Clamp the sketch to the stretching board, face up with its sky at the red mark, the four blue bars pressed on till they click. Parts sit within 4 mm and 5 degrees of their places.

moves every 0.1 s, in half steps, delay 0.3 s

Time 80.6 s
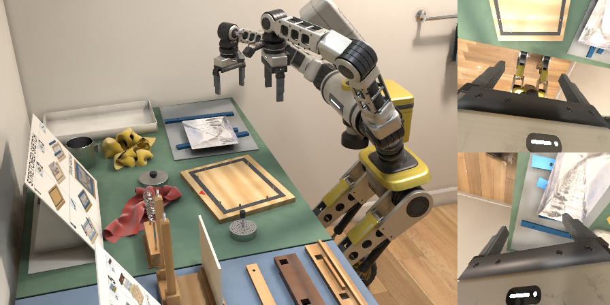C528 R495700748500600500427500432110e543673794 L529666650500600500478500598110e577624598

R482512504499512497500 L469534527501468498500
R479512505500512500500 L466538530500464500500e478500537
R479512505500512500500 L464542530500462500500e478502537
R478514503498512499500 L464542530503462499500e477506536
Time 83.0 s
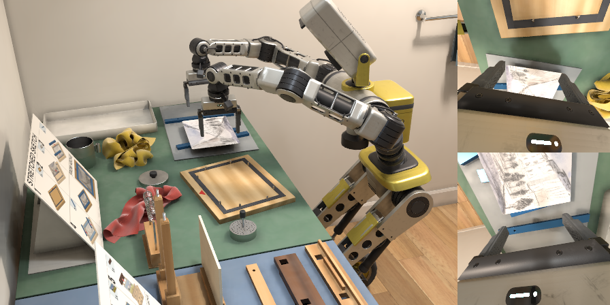C528 R469716752502600494403501477110e532675786 L485715683499600506401500483110e541655634

hold
hold
R500514500 L498514499
R501530498 L496532501
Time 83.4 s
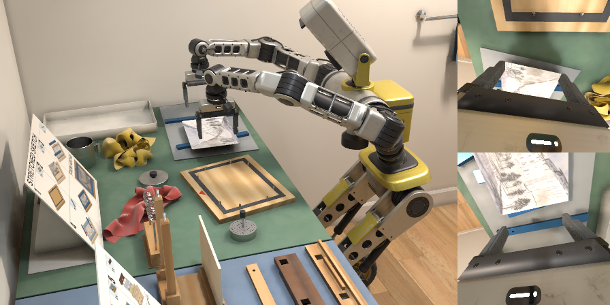C528 R468717753501600494403500478110e532676786 L484716684499600506402500478110e540657635

R499544497501502498500 L495546502
R499550497 L497550503500502500500
R499546497 L497546503e487532495
R499534497 L497536503
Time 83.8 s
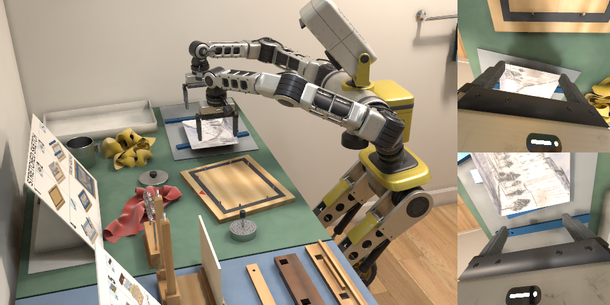C528 R468720752501600494403500478110e532677786 L483720684498600506402500478110e540658635

R500518494 L498518506
R503506491 L499504510500500500500
R504500489 L498500512
R501500490e499492497 L499500510
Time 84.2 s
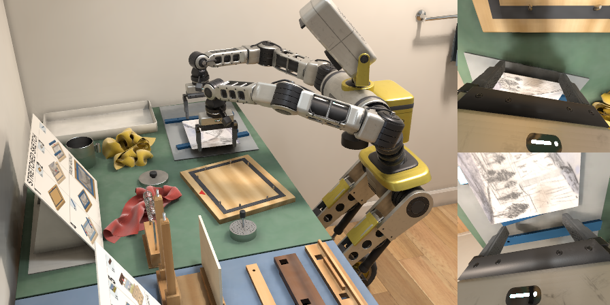C528 R468729752502600494402500478110e532680786 L483729685498600506402500479110e537665635

hold
R500496494 L501496504
R501476490 L502476501
R502456482 L505456491
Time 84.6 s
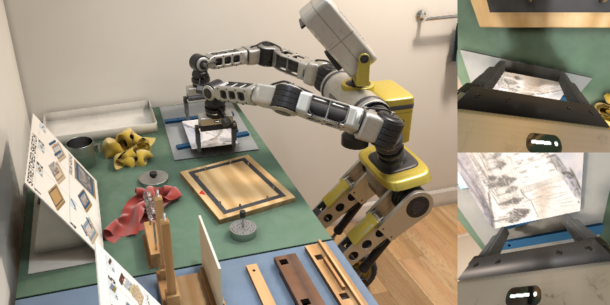C528 R469730750502600494402500479110e532679786 L482730687499600506402500479110e537666637

R507458451499496502500 L513460462502496501500
R512474419500494500500 L522476431502494501500
R514486401498492499500 L529486413502494501500
R516494395498492499500 L530494409503492499500
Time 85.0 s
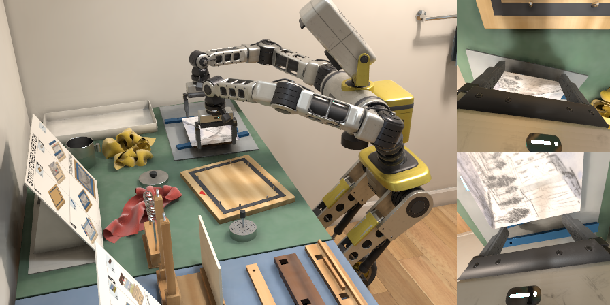C528 R469725749502600495402500478110e531678786 L483725685498600505402500478110e538663636

R516500395498492499500 L532498409501492498500
R516500393498492499500e466486452 L531500407501492498500e533470414
R516498393498492499500 L531498407502492501500
R516498393497492501500 L531498407502492501500
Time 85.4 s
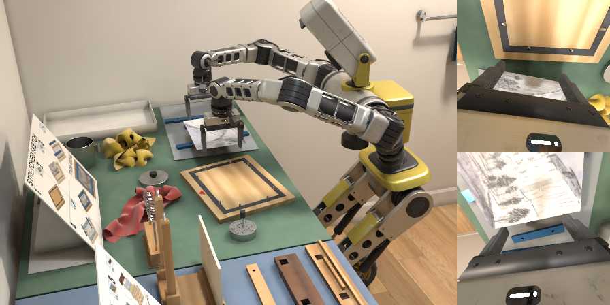C528 R472722731501600495403500474110e526676779 L489722668498600505404500474110e541654616

R516500393496492499500 L531498407501492498500
R516500393496492499500 L530498409501492498500
R516500393497492501500 L530498409502492501500
R516498393497492501500 L530500409502492501500
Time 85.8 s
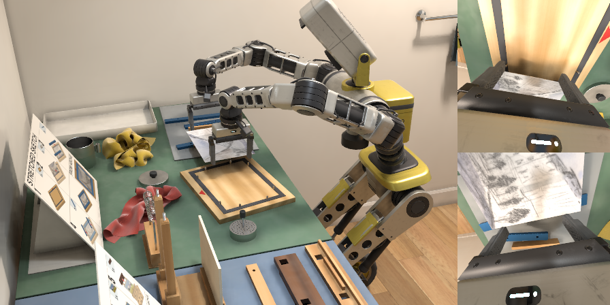C528 R476722709502600496405500468110e519673768 L496722647497600505405499468110e549649598

R517498391498492499500 L531500407501492498500
R516500393498492499500e483490416 L530500409501492498500e554520430
R516502393496492501500 L529500411502492501500e554534430
R516504400496492501500 L527506416502492501500e552540436
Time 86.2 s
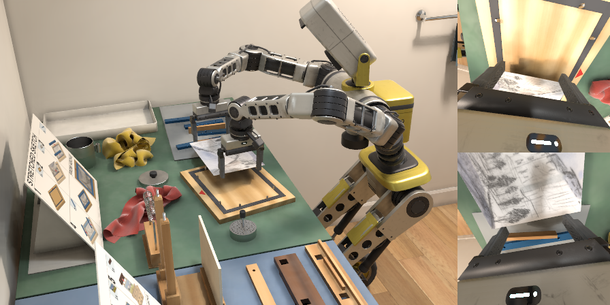C528 R479722687502600496407500463110e513672752 L503722627497600505407499463110e560649582

R512520424 L521520440
R508532452497496501500 L513532464501496498500
R504524476 L507524487
hold
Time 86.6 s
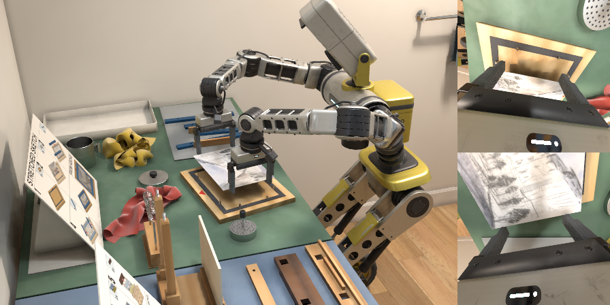C528 R483723666503600496409501458110e511671734 L510723607497600505409499458110e572655567

L499500504502500501500
L499500504
R502500494
R502506494 L497504503
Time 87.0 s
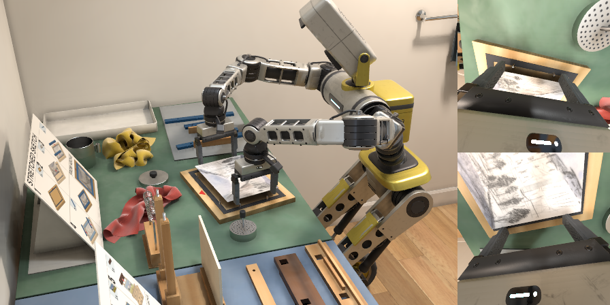C528 R484727660502600496410500456110e511673729 L512727602498600505410500456110e575658564

R500512494498502499500 L495512502502502501500
R502516494 L495516502
R502514494 L497514503e497514497
R502514494 L499512504e498516495
R502512494 L499512502e498518493
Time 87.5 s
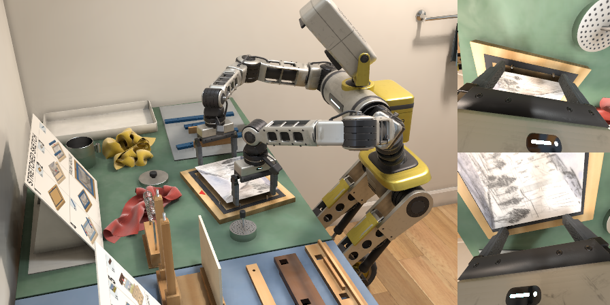C528 R484729660502600495410500457110e510674729 L511729601497600505410500457110e574659564

R501506496
R500502500 L502502501
R499502502 L503502499
L503502497
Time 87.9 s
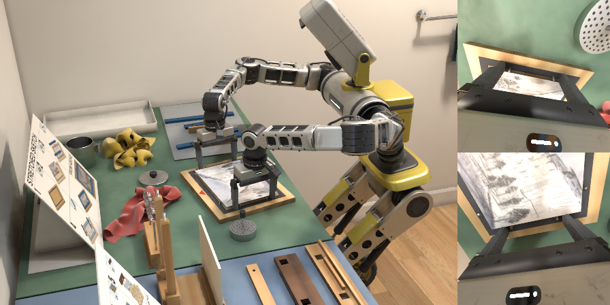C528 R484732660502600495410500457110e510676729 L511732601497600505410500457110e574662563

R499502504
hold
hold
hold
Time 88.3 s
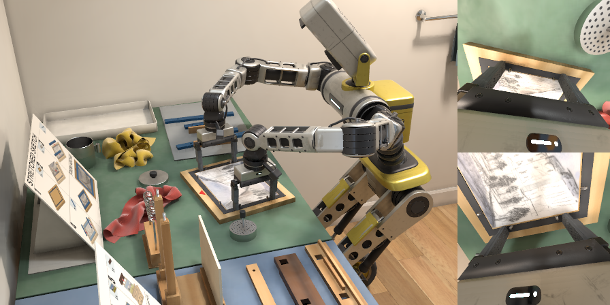C528 R484732660503600495410500457110e510676729 L511732601497600506410500457110e574663563

R499478502 L501480496
R498456506500498500496 L501456496
R502444513500492500500 L501432498
R506450525500482500493 L501418496
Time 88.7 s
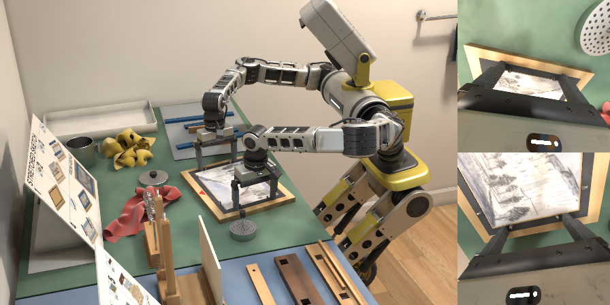C528 R483732660503600495410500457110e510676730 L512732601498600506410500457110e574663563

R509468535500472500500 L509414486
R510488544502468501494 L523420472498500499500e531476496
R513500547502464501500 L539440450496500499500
R512500549502464501493 L551462433495500496500
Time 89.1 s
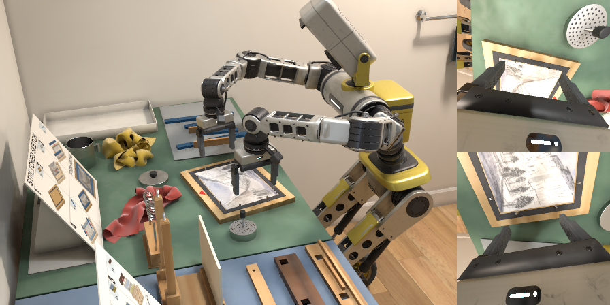C528 R484721664503600495414500449099e511671732 L512716600497600506410500457110e577659563

R513502547502464501500 L556478424495500496500
R511502546502464501493 L555488428495500496500
R511500548502464501500 L547492440494500498500
R511500548502464501493 L534494457
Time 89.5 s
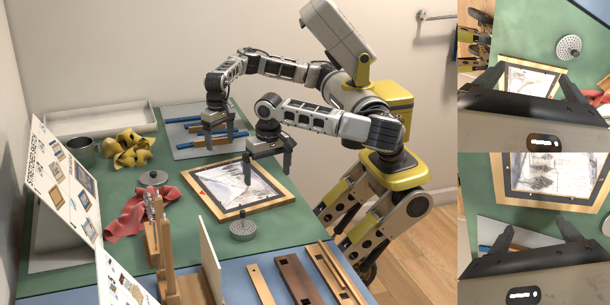C528 R486720675503600497431500428086e511671742 L522704588498600503410500457110e587657560

R512500549500464500500 L519498477
R512500549500464500493
R511500548502464501500
R511500546502464501493
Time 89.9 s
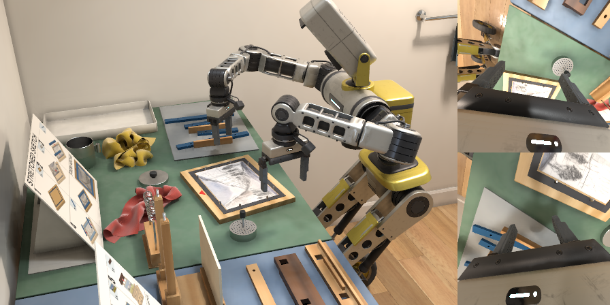C528 R489720685503600498454500411072e513672752 L531702577499600501410500457110e598663555

R511500546500464500500e520498541
R511500546499464502493 Le501492503
R513500547501464503500
R512500549502464501493
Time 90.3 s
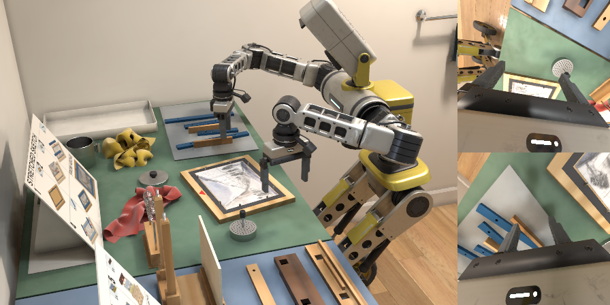C528 R491720696502600499480500402058e516674762 L531703576499600500410500457110e599664555

R511500548500464500500
R511500546499464502494
R512502544501466503500
R509508541502468501500
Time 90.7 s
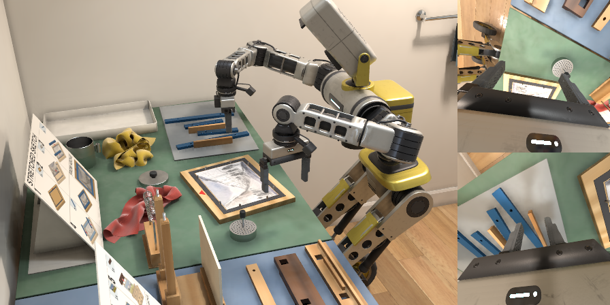C528 R493720707501600500508500400044e521674771 L531703576500600500410500457110e599663555

R506522530500476500500
R504534518500486500500
R503524510
R501508503500498500497
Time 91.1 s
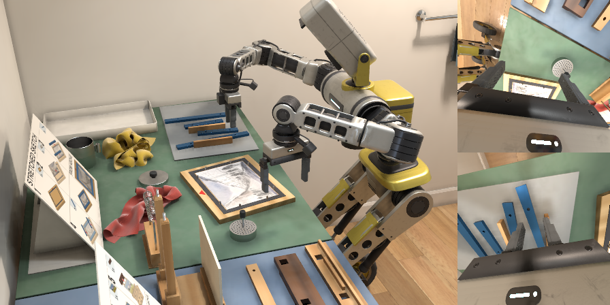C528 R495722716500600500532500405038e526676779 L531703576500600500410500457110e599663555

R500500500500500500497
hold
R500500500
hold
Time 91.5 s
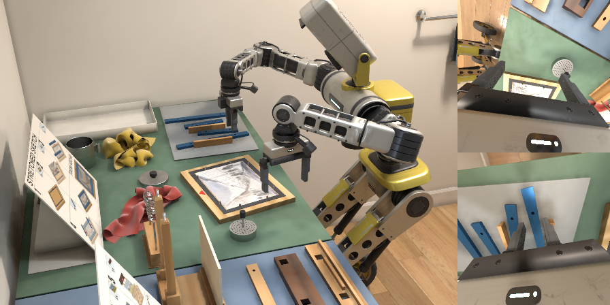C528 R496726718500600500537500407035e528679782 L531703576500600500410500457110e599663555

hold
R500514500
R502526501
R502534501
R501534498
R500528500
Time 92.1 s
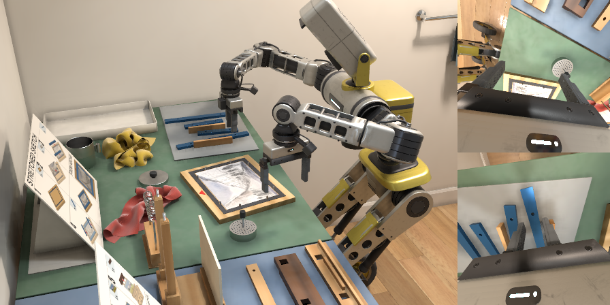C528 R496728718500600500536500407035e528679782 L531703576499600500410500457110e599663555

R500518500
hold
R500502500
R500500500500502500465
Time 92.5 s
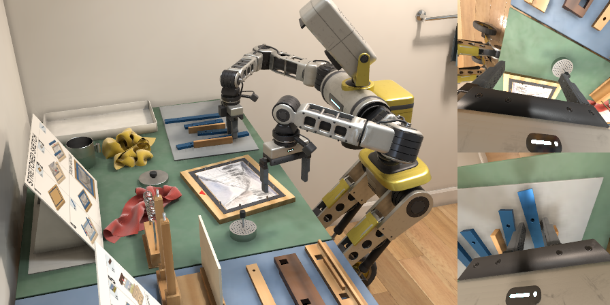C528 R496734718500600500536500407035e528682782 L531703576500600500410500457110e599663555

hold
R500500500500500500500
hold
R500496500
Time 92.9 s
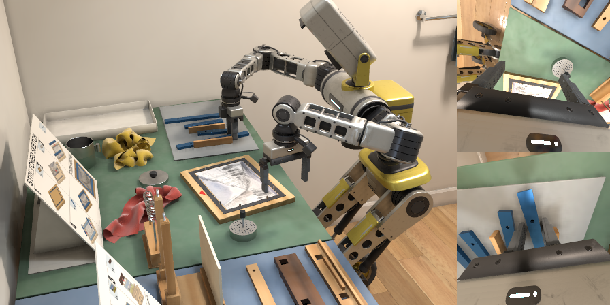C528 R496735718500600500536500407024e528682782 L531703576500600500410500457110e599663555

R500478500
R499456496
R505442480500508500500
R511442464499516502500e483468475
R516464442499524502500e475472464
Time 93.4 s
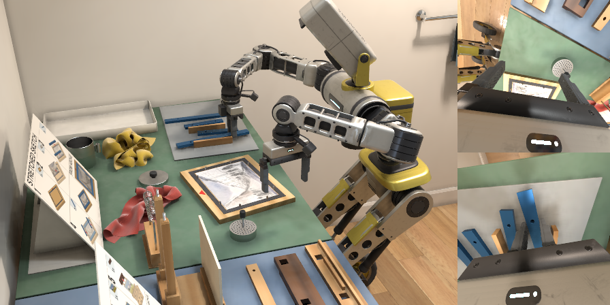C528 R496732718500600500536500407024e528682782 L531703576500600500410500457110e599663555

R520488426500532500500e466482452
R522500419498536499500e464488445
R524500419497536501500e467486442
R524498421499536502500
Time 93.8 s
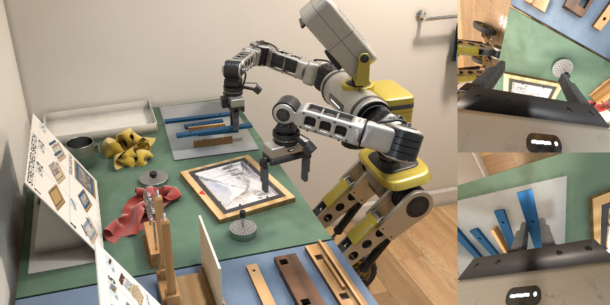C528 R499722708500600501521501402024e524676777 L531703576500600500410500457110e599663555

R522498419499536502500
R522498419500536500500
R522498419498536499500
R522498421497536501500
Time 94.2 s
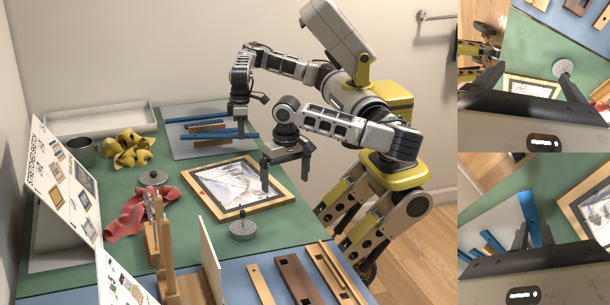C528 R504722691500600501494501400024e517673763 L531703576500600500410500457110e599663555

R522500421499536502500
R522500421499536502500e493482423
R524500421499536502500
R524498419499536502500
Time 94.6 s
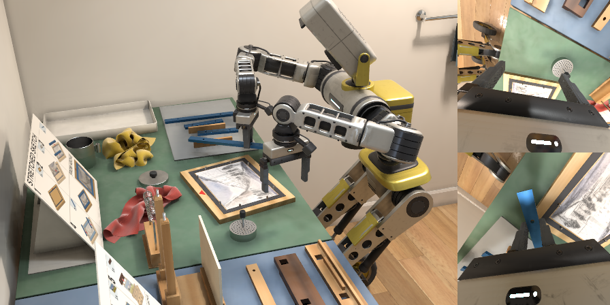C528 R510722673501600500466500406024e512671747 L531703576500600500410500457110e599663555

R522498419500536500500
R522498421500536500500
R524500421499536502500
R524500421499536502500
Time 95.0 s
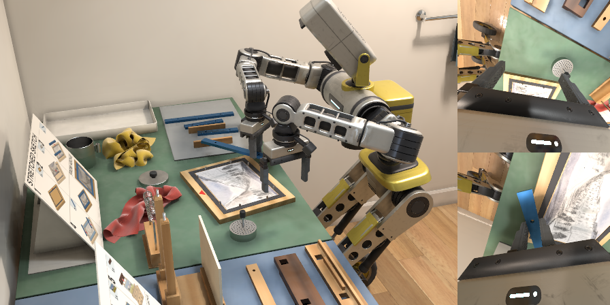C528 R516722655500600500442500419024e512668730 L531703576500600500410500457110e599663555

R522500421499534502500
R521500423499534502500
R520504431500532500500
R516516448500522500500
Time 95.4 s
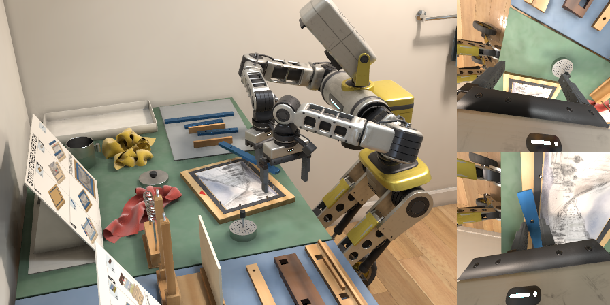C528 R521723638500600500421501438024e515667712 L531703576500600500410500457110e599663555

R509526467499514502500
R503518484
R499506496500502500500
hold
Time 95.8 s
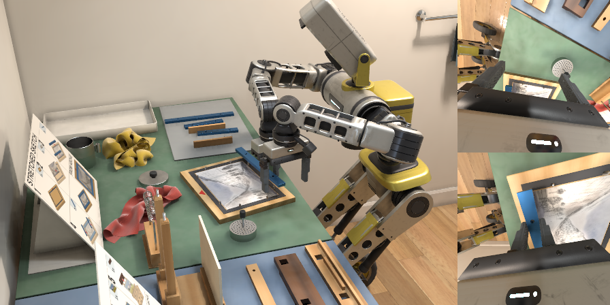C528 R525725625500600500411501455024e521668697 L531703576500600500410500457110e599663555

hold
hold
hold
R502498501
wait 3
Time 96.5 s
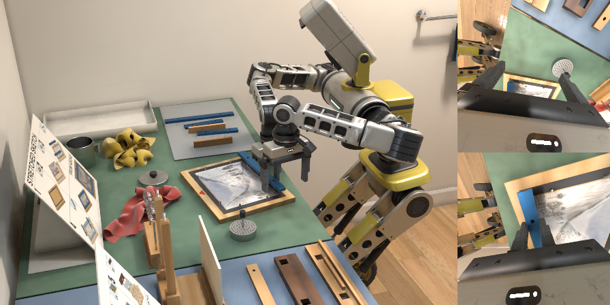C528 R526727623500600500410500457024e522669696 L531703576500600500410500457110e599663555

R500508500
R500516500502502501500
R502520501
R500520500500500500512
hold
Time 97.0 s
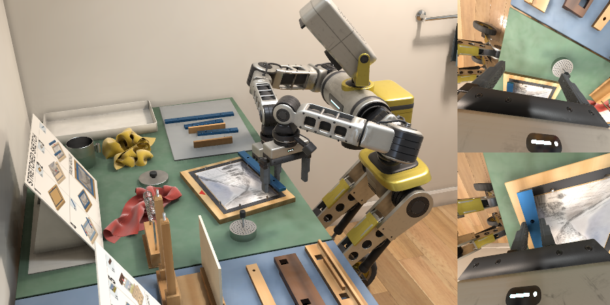C528 R526727623500600500410500457024e522670696 L531703576500600500410500457110e599663555

R499504502
hold
R499500504
R491500518
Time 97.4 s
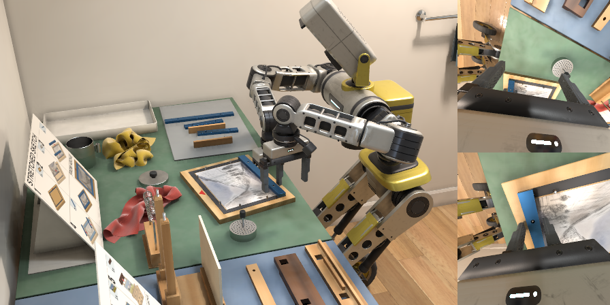C528 R526731623500600500410500457036e522672695 L531703576500600500410500457110e599663555

R484500535
R477498553
R474498563
R476500557
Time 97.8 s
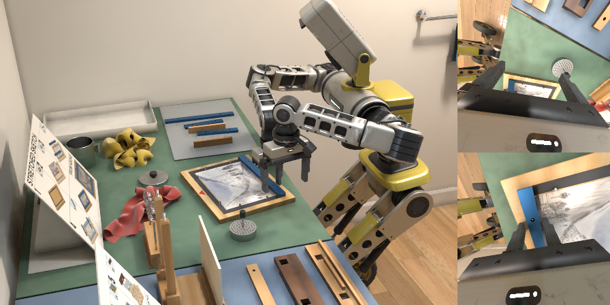C528 R525731625500600500409500458036e521671697 L531703576499600500410500457110e599663555

R480500544
R489500524
R497500509
hold
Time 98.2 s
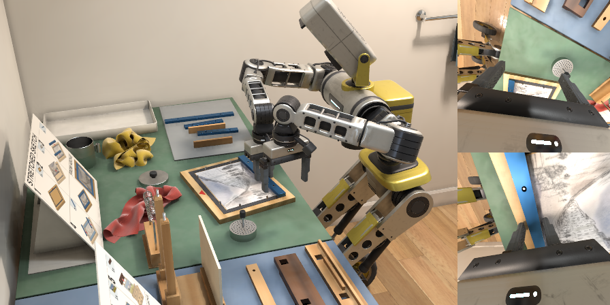C528 R520731637500600500409500458036e515670709 L531703576499600500410500457110e599663555

R500500500
R501500498500500500464
hold
R500500500
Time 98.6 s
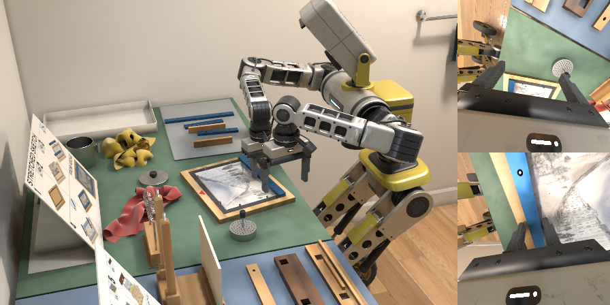C528 R518731640500600500409500458036e514670712 L531703576499600500410500457110e599663555

hold
R500502500
R500508500
R500516500
R500524500
R500530500
hold
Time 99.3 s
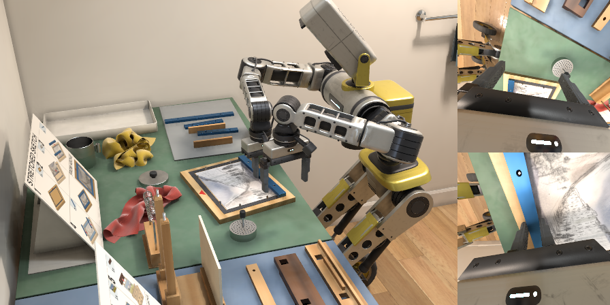C528 R518731640500600500409500458023e514670712 L531703576499600500410500457110e599663555

hold
R502518501
R502506501e502492501
R502498501e503490499
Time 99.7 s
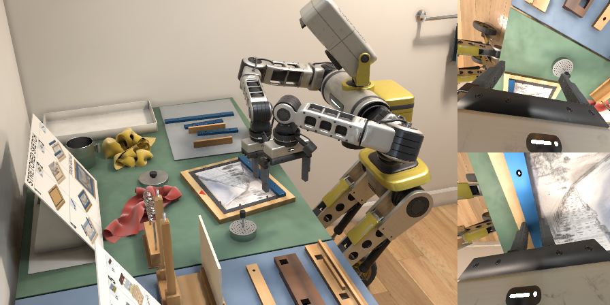C528 R518732640500600499409499457024e514671712 L531703577499600500410500457110e599663555

R502492501
L500498500
hold
R500492500
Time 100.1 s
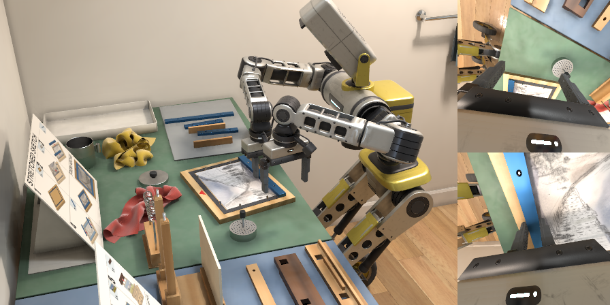C528 R518732640500600499409500457023e514669712 L531703576500600500410500457110e599663555

hold
R500494500
R500500500
R500504500499500502513
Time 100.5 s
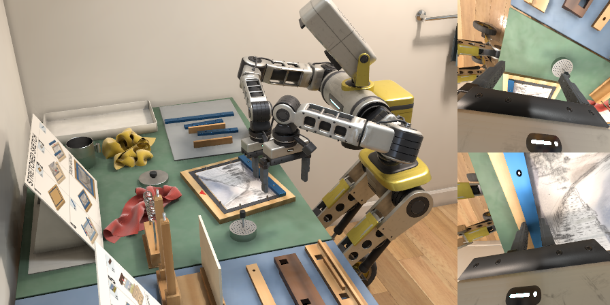C528 R518731640501600500410500457023e514669712 L531703576500600500410500457110e599663555

hold
hold
hold
R502498501
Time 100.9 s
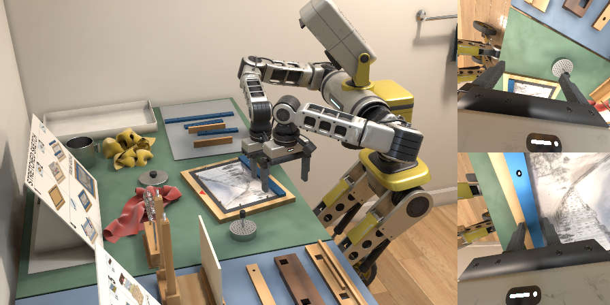C528 R518731640499600499410499457036e514669712 L531702576499600500410500457110e599663555

R502480501
R499458504500502500500
R489450524500510500500
R481454546500520500500
R472472568500528500500
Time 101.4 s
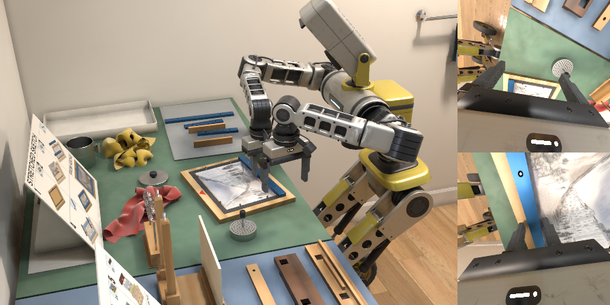C528 R518728640500600500409500458036e515668712 L531703576500600500410500457110e599663555

R465490581501534498500
R463500587501536498500
R465502587502536501500
R465500587502536501500
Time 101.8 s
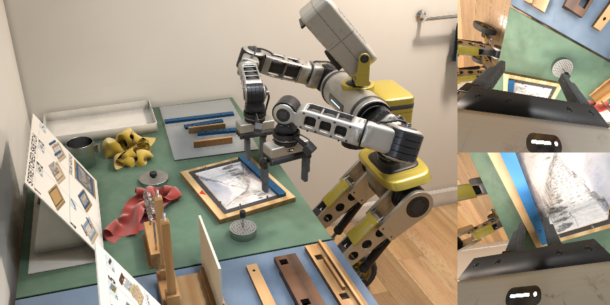C528 R513720652500600499404499473036e514664722 L531703576499600500410500457110e599663555

R465500587500536500500
R465500587500536500500
R465500587501536498500e519500572
R463500587503538499500e523498567
